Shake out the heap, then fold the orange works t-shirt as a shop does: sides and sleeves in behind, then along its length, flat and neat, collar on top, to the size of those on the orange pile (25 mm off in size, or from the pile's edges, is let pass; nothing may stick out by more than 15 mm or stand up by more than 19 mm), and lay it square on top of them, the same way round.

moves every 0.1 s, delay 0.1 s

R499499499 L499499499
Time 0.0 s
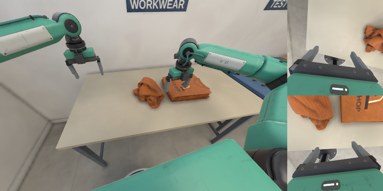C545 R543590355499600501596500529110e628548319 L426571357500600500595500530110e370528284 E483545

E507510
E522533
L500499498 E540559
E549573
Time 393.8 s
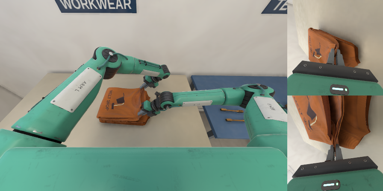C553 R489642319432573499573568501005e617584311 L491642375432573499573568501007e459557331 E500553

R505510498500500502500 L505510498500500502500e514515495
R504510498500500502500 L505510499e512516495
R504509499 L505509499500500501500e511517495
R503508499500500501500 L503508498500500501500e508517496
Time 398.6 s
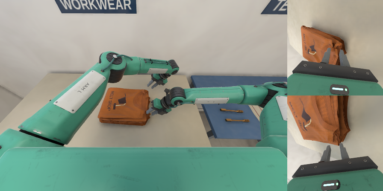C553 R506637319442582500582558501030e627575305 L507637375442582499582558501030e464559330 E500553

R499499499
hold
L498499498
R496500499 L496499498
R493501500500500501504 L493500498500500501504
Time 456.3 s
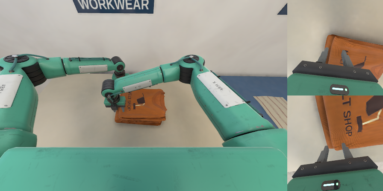C553 R457640325500600500600500501046e547564333 L458640373500600500600500502045e386557321 E500553

R516499499 L516499499 B500514500
R514499499 L514499499 B500513500
R513499499 L514499499 B500513500
R511499499 L512499499 B500512500
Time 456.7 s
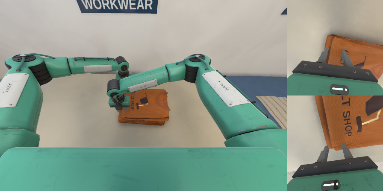C553 R463640325500600500600500501046e553563334 L464640373500600500600500502045e390558324 E500553

R510499500 L510499499e509499504 B500510500
R510499499 L509499499 B500508500
R509499499 L508499499 B500507500
R507501499 L507500498 B500505500
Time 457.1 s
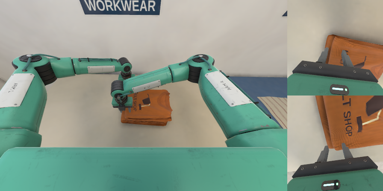C553 R467642325500600500600500501046e557564334 L468642373500600500600500502045e393559325 E500553

R504499499 L505498499 B500504500
hold
R502499499
hold
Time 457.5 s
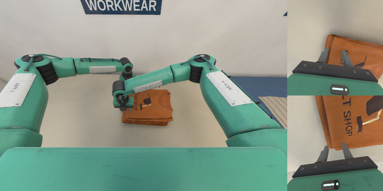C553 R468642325500600500600500501046e558564334 L469642373500600500600500502045e394559326 E500553

hold
hold
hold
R499500499500500498500 L499500498500500498500
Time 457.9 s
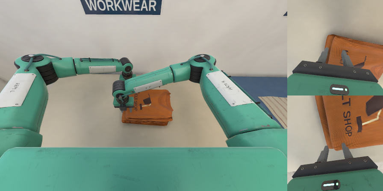C553 R468642325500600500600500501046e558564334 L469642373500600501600500502045e393559326 E500553

R497502499500500495497 L497502497500500495497
R494504499501500492500 L495505496500500492500
R493506499501500490500 L494507496500500490500
R495507499500500490500 L497508496500500490500
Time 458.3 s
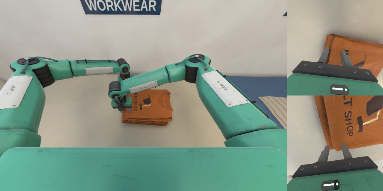C553 R467643325508600500600492501043e552564334 L467643372508600500600492502042e389561324 E500553

R499508499500500491500 L499508497500500490500
R501510500500500494500 L501511498
R501512499 L501512499500500498500
R502513499 L502513499
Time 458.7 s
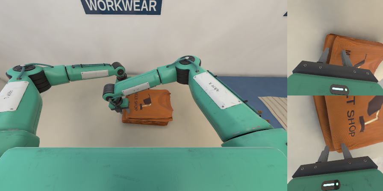C553 R466647326519598500598481501043e544565333 L467648371519598500598481502042e384566320 E500553

R502512499 L501512499
R500509499 L501509499
R500506499 L501506499
L501503499
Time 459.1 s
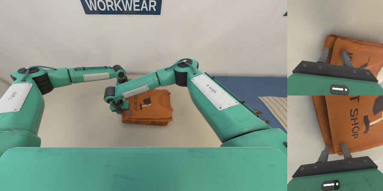C553 R466652325519598500598481501043e542568332 L467652371519598500598481502042e384569320 E500553

hold
hold
R502499499501500499493 L502499499500500498493
R503499499501500497488 L504499499500500497488
R504499499500499495500 L504499499500500496500e499502499
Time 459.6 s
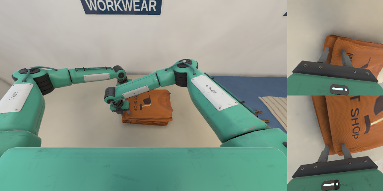C553 R466653325520598500598480501039e542568332 L467653371520598500598480502041e384570320 E500553

R504500499500500495494 L504499499501500495494e497501498
R505500499500500495500 L504499500501500494500e496504497
R504499499500500495495 L504499499500500494495
R504499499500500496500 L504499499500500496500
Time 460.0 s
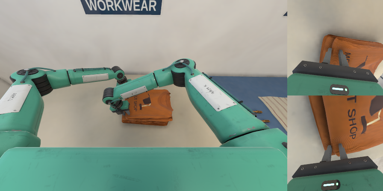C553 R467653325527596500596473501025e539567332 L468653371527596501596473502025e383570319 E500553

R504499499500500497494 L504499499500500498494
R505499499 L505499499
R505499500500500500496 L505499499500500500496
R504499500 L504499499
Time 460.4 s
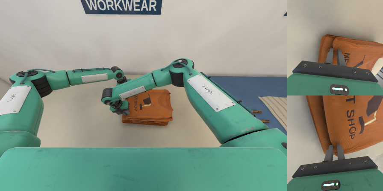C553 R469653325531595500595469502014e538567332 L470653371531595501595469502014e382572318 E500553

R503499499 L504499499
hold
R502500499
R502499499501500500495 L501500499500500500495
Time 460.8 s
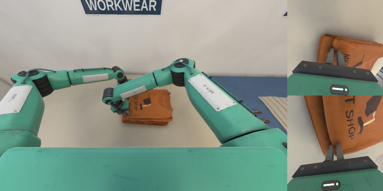C553 R470652325531595500595469502010e539567332 L471653371531595501595469502010e383572319 E500553

R502499499500500500495 L501500499500500500495
R502499499500500500500 L501500498
hold
L501500499
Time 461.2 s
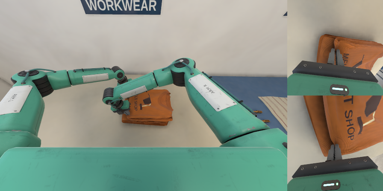C553 R470652326531595500595469502003e539567332 L471652371531595501595469502005e383572319 E500553

L501500499500500500490
hold
hold
hold
hold
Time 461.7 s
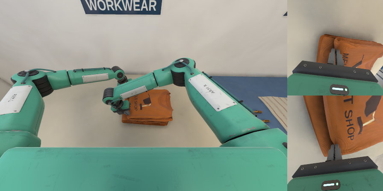C553 R470652325531595500595469502003e539567332 L471652371531595501595469502004e383572319 E500553

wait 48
R501497499 L501499499
R500495499 L500497499
R497494499 L498495498
R495495499 L495495498
R493496499 L493496499
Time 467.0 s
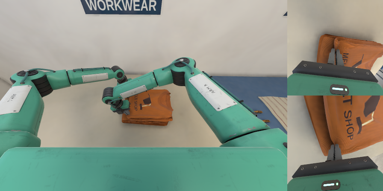C553 R469651325531595500595469502003e539566332 L470651371531595501595469502004e382571318 E500553

R492497499 L493497499
R493498499 L495498499
R496499499 L497498499
L499499499
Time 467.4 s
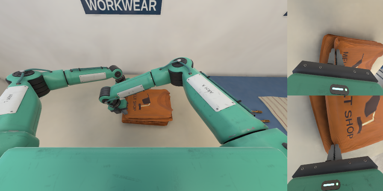C553 R466650326531595500595469502003e536566331 L468651371531595501595469502004e380571317 E500553

L500499499
hold
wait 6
R498499499 L499499499
R496499499 L497498499
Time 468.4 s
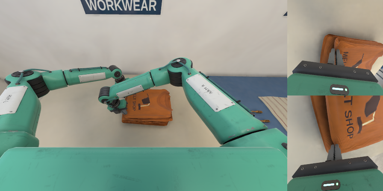C553 R466650325531595500595469502003e536566331 L467651371531595501595469502004e380571317 E500553

R494499498 L495498499
R493498498 L493498499
R492498499 L493498499
R492498499 L493498499
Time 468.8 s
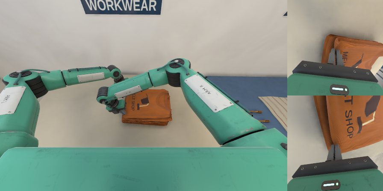C553 R463650325531595500595469502003e533566331 L465650371531595501595469502004e378571316 E500553

R494499499 L494499499
R496499499 L496499499
hold
hold
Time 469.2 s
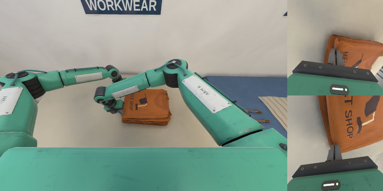C553 R460650325531595500595469501003e531567330 L462650371531595501595469502004e377570315 E500553

hold
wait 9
R499499499 L499499499
R497499499 L497499499
R495499499 L495499499
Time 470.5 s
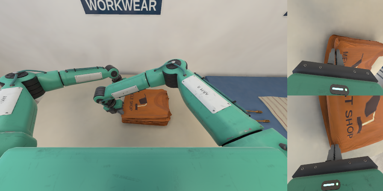C553 R460650325531595500595469501003e530567330 L462650371531595501595469502004e376570314 E500553

R494499499 L493499499
R494499500 L493499499
R494499500 L493499500
R494500500 L493499500
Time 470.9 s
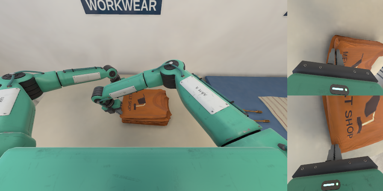C553 R457650326531595500595469502003e528567329 L459650371531595501595469502004e375570313 E500553

R494501499 L494500500
R496501499 L496501499e500499500
R498501499 L498502500
L499500500
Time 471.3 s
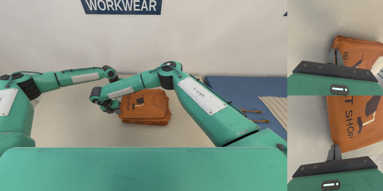C553 R455651326531595500595469502003e526568328 L456651371531595500595469502004e374571312 E500553

hold
hold
hold
hold
L501499499
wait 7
R499500499500500500517 L498500499500500500516
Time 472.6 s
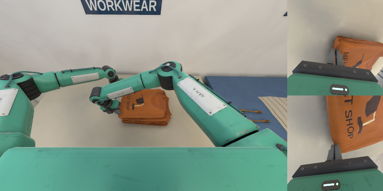C553 R455651326531595500595469502003e525568328 L456651372531595500595469502004e374570312 E500553

R497501499500500500519 L496501499500500500518
R497501499 L497500499
R498499499 L499498499
hold
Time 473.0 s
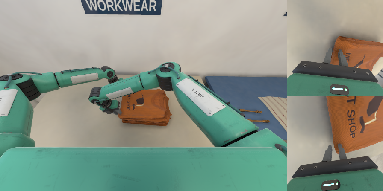C553 R453652326531595500595469502022e524569327 L455652372531595500595469502022e373571312 E500553

hold
hold
hold
R500490499 L500490499
R500481499500500501497 L500480499500500501497
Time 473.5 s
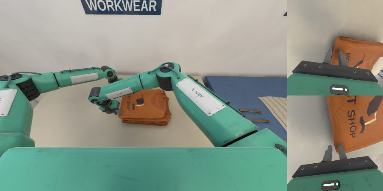C553 R453651326531595500595469502022e524569327 L455652372531595500595469502022e373571312 E500553

R503472498500500503500 L503470499500500503500
R510469498500500505500 L510469498500500506497
R523475498500500506500 L523474499500500506500e518483516
R534485498500500506494 L534485500500500506497
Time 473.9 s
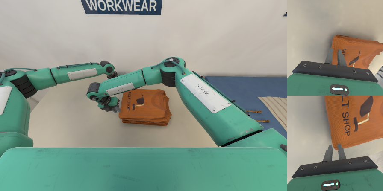C553 R455642326528596500596472502019e529563330 L456642372527596501596473502016e374566313 E500553

R540493497500500506500 L540493500500500506500
R540496497500500506500 L540497500500500506500
R540499497500500505500 L539499500500500506500
R541500497499500504497 L539499499500500505496e538497519
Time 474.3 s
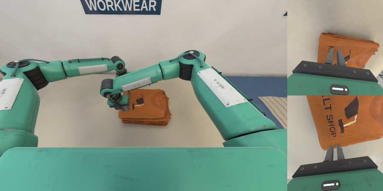C553 R469637325519598501598481502013e547559334 L470638372519598500598481502013e385562321 E500553

R541500497499500504500 L539499499500500504500e538497517
R541500497500500504500 L539500500500500504500e539500515
R541500497500500503500 L539500499500500503500e540501514
R541500497500500503500 L539500499501500503500
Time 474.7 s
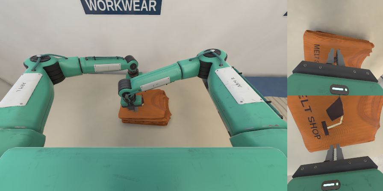C553 R485638324512599501599488502009e567558334 L486638372513599500599487502008e401561328 E500553

R541501497500500503500 L539500500501500503500
R541500497500500503503 L539499500500500504503
R541500497499501503503 L538500499500500504503
R540500498499501504488 L538500499500500504489
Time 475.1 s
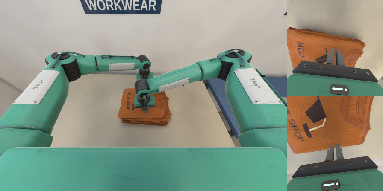C553 R502638323508600501600492502012e586557331 L502638373508600500600492502011e417561333 E500553

R539502498500500505500 L538502499500500504500e548501503
R537504498500500505500 L536503499500500505500
R529507498500500503500 L527506500
R518510499 L517510499
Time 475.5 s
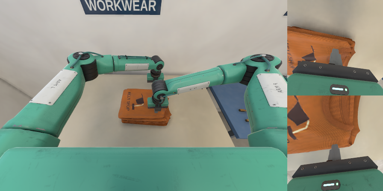C553 R518639323501600500600499502000e606558323 L518639373501600499600499502000e435561334 E500553

R506507499 L506507500501500500500
hold
hold
hold
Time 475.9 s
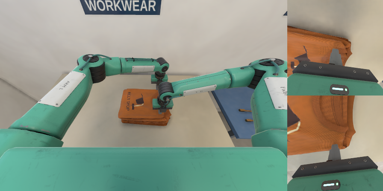C553 R523642323500600500600500502000e611559320 L522642373500600500600500502000e441564334 E500553

hold
hold
R498499500 L498499499
R497499500 L497499499
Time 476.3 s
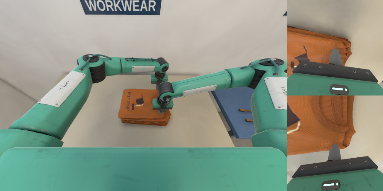C553 R523642323500600500600500502000e611559320 L522642373500600500600500502000e441564334 E500553

L497499499
hold
hold
R499500499
R499501499 L499501498
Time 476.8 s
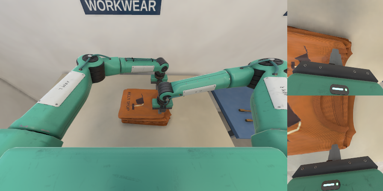C553 R523642323500600500600500502000e611559320 L522642373500600500600500502000e441564334 E500553

R499503499 L500503498
R500506499 L500506498
R501509499 L501508498
R501510499 L501510497
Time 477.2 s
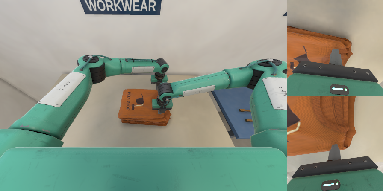C553 R523644323500600500600500502000e611560320 L522644373500600500600500502000e441565334 E500553

R501510499 L502510497
R501511499 L501510498
R500511498 L500511499
R501510498 L501510499
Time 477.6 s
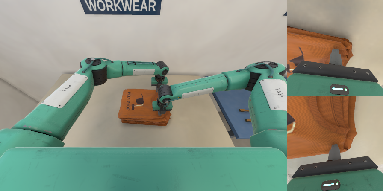C553 R523648323500600500600500502000e611563320 L523648373500600500600500502000e442567333 E500553

R502508499 L502508499
R506506499e503500498 L505505499
R509503499 L509503498
R509500499 L510500498
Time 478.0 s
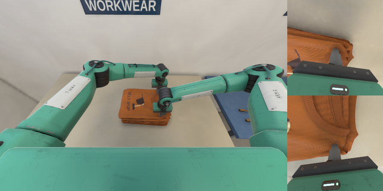C553 R525652323500600500600500502000e611565319 L524652373500600500600500502000e445570333 E500553

R507500498 L507499499
R504500498 L504499499
hold
R500499499
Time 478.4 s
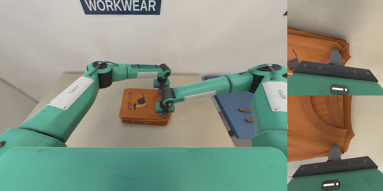C553 R528652323500600500600500502000e614564318 L527652373500600500600500502000e448571332 E500553

hold
hold
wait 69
R501500499 L501499499e504498499
R503500499 L503499498
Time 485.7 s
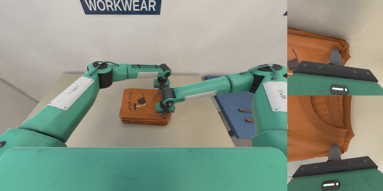C553 R528652323500600500600500502000e614564318 L528652373500600500600500502000e448571332 E500553

R505500499 L505499498
R506500499 L506500499
R507500499 L507499499
R507500499 L507499498
